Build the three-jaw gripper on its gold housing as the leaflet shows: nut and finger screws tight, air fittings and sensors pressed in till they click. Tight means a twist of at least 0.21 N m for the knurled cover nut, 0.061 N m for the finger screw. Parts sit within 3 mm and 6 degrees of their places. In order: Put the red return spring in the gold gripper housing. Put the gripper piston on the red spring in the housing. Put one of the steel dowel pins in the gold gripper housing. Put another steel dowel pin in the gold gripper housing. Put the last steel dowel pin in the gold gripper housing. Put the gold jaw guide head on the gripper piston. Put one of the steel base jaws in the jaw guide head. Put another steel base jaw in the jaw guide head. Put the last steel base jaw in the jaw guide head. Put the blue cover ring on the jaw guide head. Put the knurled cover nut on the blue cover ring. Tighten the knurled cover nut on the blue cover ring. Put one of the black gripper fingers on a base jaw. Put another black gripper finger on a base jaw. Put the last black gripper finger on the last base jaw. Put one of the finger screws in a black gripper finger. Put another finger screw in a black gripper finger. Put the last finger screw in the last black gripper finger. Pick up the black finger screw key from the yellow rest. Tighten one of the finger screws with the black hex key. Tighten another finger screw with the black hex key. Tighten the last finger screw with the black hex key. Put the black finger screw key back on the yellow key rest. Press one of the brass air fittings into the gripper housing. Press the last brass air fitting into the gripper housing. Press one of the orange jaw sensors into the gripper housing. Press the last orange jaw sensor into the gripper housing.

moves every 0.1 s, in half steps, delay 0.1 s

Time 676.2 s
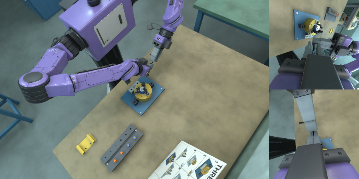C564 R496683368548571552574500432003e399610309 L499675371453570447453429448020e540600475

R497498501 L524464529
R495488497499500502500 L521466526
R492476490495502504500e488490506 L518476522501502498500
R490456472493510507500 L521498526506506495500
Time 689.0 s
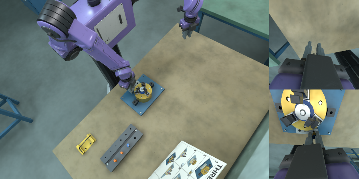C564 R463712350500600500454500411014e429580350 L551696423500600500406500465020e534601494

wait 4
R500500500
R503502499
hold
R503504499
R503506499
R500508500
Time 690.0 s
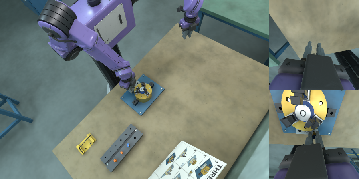C564 R463712350500600500454500411014e430580350 L551696423500600500406500465020e534601494

R500510500
R500512500
R500512500
R500512500
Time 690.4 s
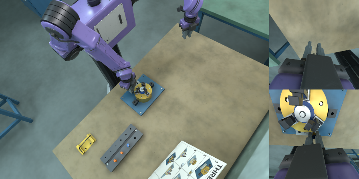C564 R463714350500600500454500411014e432581350 L551696423500600500406500465020e534601494

R500512500
R500512500
R500510500
hold
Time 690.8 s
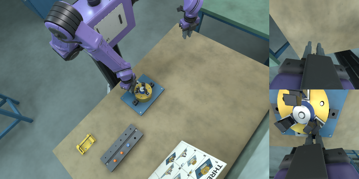C564 R463715350500600500454500411014e433582350 L551696423500600500406500465020e534601494

hold
R501500498
hold
hold
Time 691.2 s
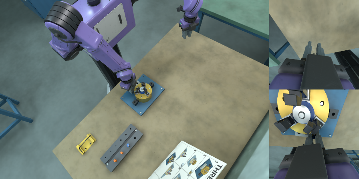C564 R463715350500600500454500411014e433582350 L551696423500600500406500465020e534601494

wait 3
R500500500
R500498500500502500500
hold
hold
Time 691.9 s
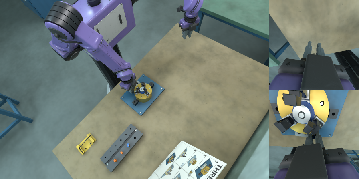C564 R463715350500600500454500411014e433582350 L551696423500600500406500465020e534601495

hold
R500500500500500500517
R500502500
hold
hold
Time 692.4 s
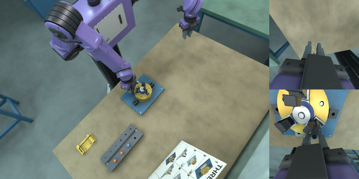C564 R463716350500600500454500411031e433582350 L551696423500600500406500465020e534601494

hold
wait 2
R500482500
R500462500
R500432500
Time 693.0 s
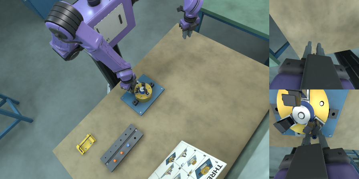C564 R463714350500600500454500411031e431581350 L551696423500600500406500465020e534601494

R497408501
R498386499
R498382492500494500500
R497410459500472500500
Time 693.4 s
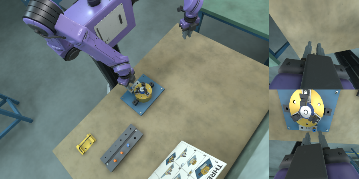C564 R463700350500600500454500411031e417575350 L551696423500600500406500465020e534601494

R496448422500448500500
R496490390501430503500e447540408
R494518375499420502500e461556395
R493532369499416502500
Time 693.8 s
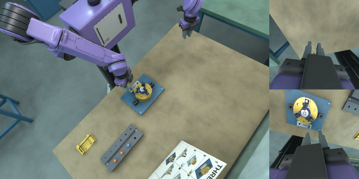C564 R463688337501600500484500401031e400578337 L551696423500600500406500465020e534601495

R492536371497416501500
R491536372497416501500
R492538371497416501500
R492538371497416501500
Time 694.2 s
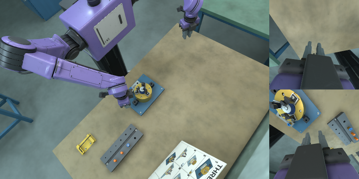C564 R462694314501600501535500406031e394591321 L551696423500600500406500465020e534601495

R492538368497416501500e476584440
R490538369497416501500e481586446
R490538369497418501500
R491542375497420501500
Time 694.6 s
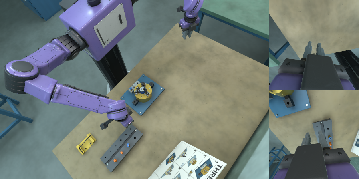C564 R461701291500600501577500436031e391606311 L551696423500600500406500465020e534601495

R492546385498426499500
R494554413498444499500
R495562443498464499500
R498560472497482501500
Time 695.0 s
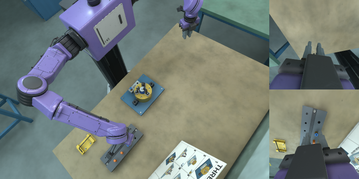C564 R459709272500600501596500472031e394617307 L551696423500600500406500465020e534601495

R498550489
R499530497
R500514500
hold
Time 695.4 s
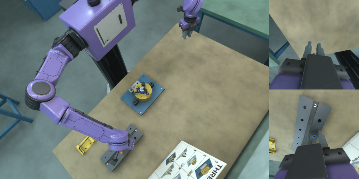C564 R459717270500600500597500478031e396620306 L551696423500600500406500465020e534601494

hold
hold
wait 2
R500500500500500500469
hold
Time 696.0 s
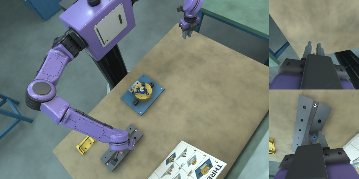C564 R459717270500600500597500478030e396620306 L551696423500600500406500465020e534601494

hold
hold
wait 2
R500492500
R499480502
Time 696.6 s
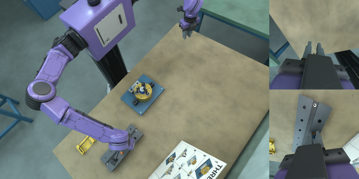C564 R459717270500600500597500478014e396620306 L551696423500600500406500465020e534601494

R502460508500498500500
R502442521500496500500
R505432545500492500500e469468513
R508430569500488500500e465468515
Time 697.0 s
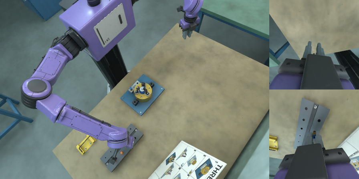C564 R460710272500600499598500479014e394617307 L551696423500600500406500465020e534601494

R514438592502484501500
R515446608502482501500
R517454619502480501500
R517456623502480501500
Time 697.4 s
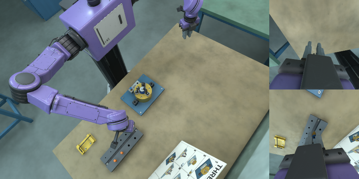C564 R462699288500600499599500489014e389610310 L551696423500600500406500465020e534601494

R516458625502480501500
R516456625502480501500e502466518
R519458625503478499500
R519458625503478499500
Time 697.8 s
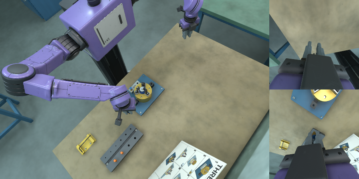C564 R465690313500600499600500503014e388602314 L551696423500600500406500465020e534601494

R517458623502478501500
R519456625502480501500
R519456625502480501500
R519458625502480501500e538462529
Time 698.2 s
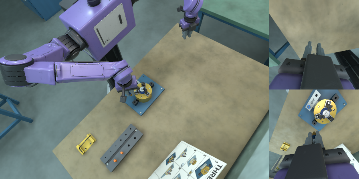C564 R468684332500600499599500514014e392596318 L551696423500600500406500465020e534601494

R516466621501480498500
R515478615503480499500
R512502596503484499500
R510528573502488501500
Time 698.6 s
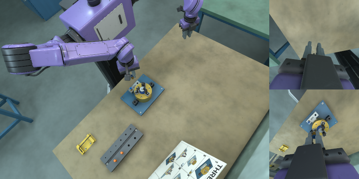C564 R471678353500600499597500526014e399589324 L551696423500600500406500465020e534601494

R507554543
R504570522501496498500
R500580507
R501582503
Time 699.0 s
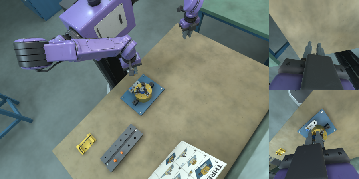C564 R472688361500600499595500530014e409588326 L551696423500600500406500465020e534601494

R500582500e551528489
R502580501
R500574500
R500566500500500500500
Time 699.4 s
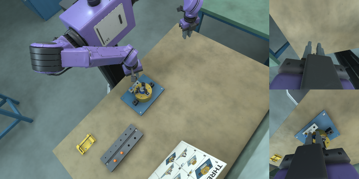C564 R472704361500600500595500530014e420593325 L551696423500600500406500465020e534601494

R499548502
R499532502
R499516502
hold
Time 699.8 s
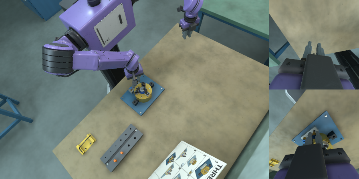C564 R472711361500600500595500530014e425596325 L551696423500600500406500465020e534601494

hold
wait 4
R501502498
R501506498
R501510498
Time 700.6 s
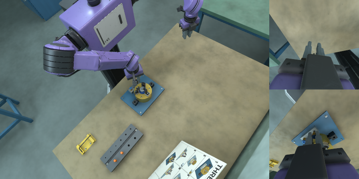C564 R472712361500600500595500530014e426596325 L551696423500600500406500465020e534601494

R500510500
R500510500
R500510500
R500512500
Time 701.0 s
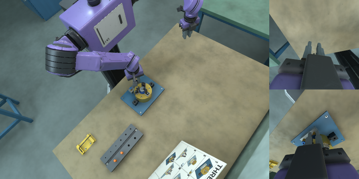C564 R472713361500600500595500530014e427597325 L551696423500600500406500465020e534601494

R500512500
R500510500
R500510500
R500508500
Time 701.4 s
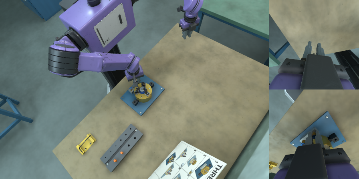C564 R472715361500600500595500530014e429598325 L551696423500600500406500465020e534601494

hold
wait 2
R498502499
R498498499
R498496499
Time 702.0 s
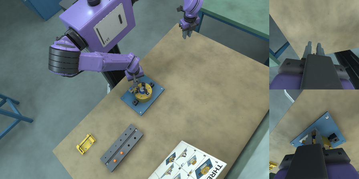C564 R472715361500600500595500530014e429598325 L551696423500600500406500465020e534601494

hold
hold
R498498499500500500517
R499500497
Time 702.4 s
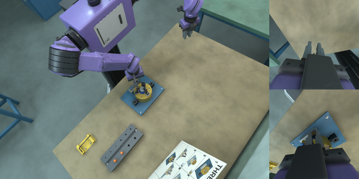C564 R472715361500600500595500530023e429598325 L551696423500600500406500465020e534601495

hold
R500502500
hold
hold
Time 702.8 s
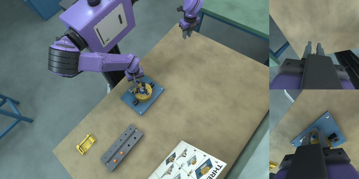C564 R472715361500600500595500530031e429598325 L551696423500600500406500465020e534601494

hold
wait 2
R500482500
R500462500e471488492
R500430500
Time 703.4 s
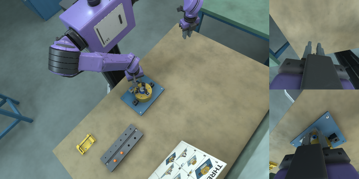C564 R472714361500600500595500530031e427597325 L551696423500600500406500465020e534601494

R500406500
R500386500
R499380494
R491398467502504501500
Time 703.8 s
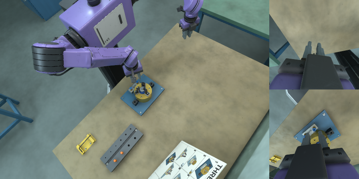C564 R472697361501600500595499530031e414590325 L551696423500600500406500465020e534601494

R485430434502510501500e412502480
R478472402501516503500e421522467
R474506383501518503500
R472526371499518502500
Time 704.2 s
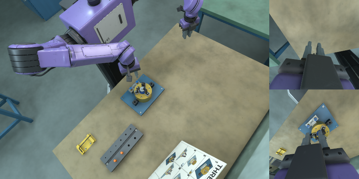C564 R470685351501600500597499525031e402590322 L551696423500600500406500465020e534601495

R472532371499518502500
R472532371497520501500
R471532373499520502500
R469534372499520502500e460544477
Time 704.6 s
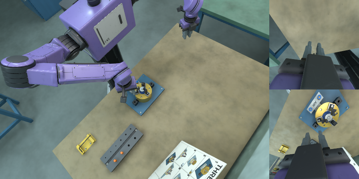C564 R466690329500600501599500514031e391597316 L551696423500600500406500465020e534601495

R470534370499520502500e464544478
R470534370497520501500
R470532370497520501500
R469534372497520501500
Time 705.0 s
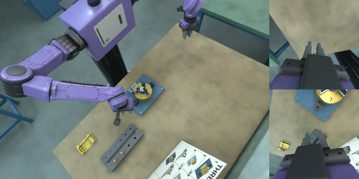C564 R461696306500600501600500502031e385605313 L551696423500600500406500465020e534601495

R470532370497520501500
R470534370498520499500
R472534371500520500500e512538482
R472538379499518502500
